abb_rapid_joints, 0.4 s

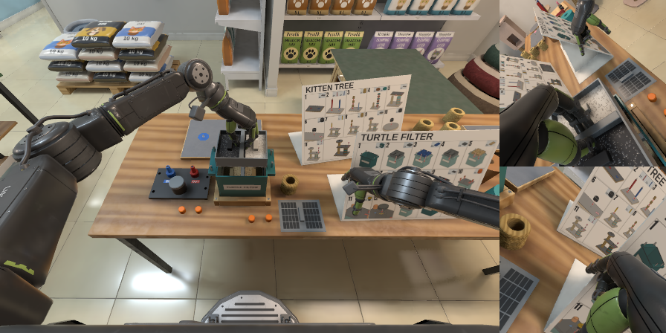R joints 61 74 -91 122 31 -52 70, 425 -301 121, 0 0 -100, 100 -1 0, 72, tips 15 -12 123, 15 105 124, 6 44 74, -10 41 66, -21 39 59. L joints 76 22 -75 70 102 -70 -50, 534 20 228, -2 0 -100, 3 100 0, 7, tips 16 -35 124, 25 -57 125, 7 -57 126, -10 -43 56, -22 -42 51. Torso joints 466. Base. Head 0 52. Camera 99 -1 677, 61 0 -79, 0 -100 0
T_ROB_R: MoveAbsJ [61.4,74.0,-90.7,121.8,30.8,-52.1,70.4], vmax, fine, tool0;
T_ROB_R: g_MoveTo 71.9;
T_ROB_R: Set_thumb [14.8,-12.4,122.6];
T_ROB_R: Set_index [15.5,105.5,123.8];
T_ROB_R: Set_middle [6.4,43.6,74.1];
T_ROB_R: Set_ring [-9.6,40.6,65.9];
T_ROB_R: Set_little [-21.4,38.8,59.5];
T_ROB_L: MoveAbsJ [75.9,22.0,-74.6,69.9,102.1,-70.0,-49.7], vmax, fine, tool0;
T_ROB_L: g_MoveTo 6.7;
T_ROB_L: Set_thumb [15.6,-35.3,124.2];
T_ROB_L: Set_index [24.5,-57.0,125.2];
T_ROB_L: Set_middle [6.7,-57.0,125.7];
T_ROB_L: Set_ring [-9.8,-42.7,55.5];
T_ROB_L: Set_little [-22.1,-42.0,50.9];
Set_torso [465.6];
Set_base [0.0,0.0,0.0];
Set_head [0.0,52.1];

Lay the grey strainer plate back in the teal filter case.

T_ROB_R: MoveAbsJ [61.5,76.2,-90.4,119.8,32.9,-48.7,67.4], vmax, fine, tool0;
T_ROB_R: g_MoveTo 72.1;
T_ROB_R: Set_thumb [14.8,-12.7,123.5];
T_ROB_R: Set_index [15.0,106.2,123.5];
T_ROB_R: Set_middle [6.4,43.4,73.8];
T_ROB_R: Set_ring [-9.6,40.6,65.4];
T_ROB_R: Set_little [-21.2,38.7,59.5];
T_ROB_L: MoveAbsJ [76.0,22.0,-74.5,69.9,102.1,-70.1,-49.6], vmax, fine, tool0;
T_ROB_L: g_MoveTo 0.0;
T_ROB_L: Set_thumb [17.6,-55.0,116.5];
T_ROB_L: Set_index [22.6,-48.5,122.1];
T_ROB_L: Set_middle [5.6,-47.1,121.1];
T_ROB_L: Set_ring [-9.9,-42.9,55.2];
T_ROB_L: Set_little [-21.7,-42.0,51.0];
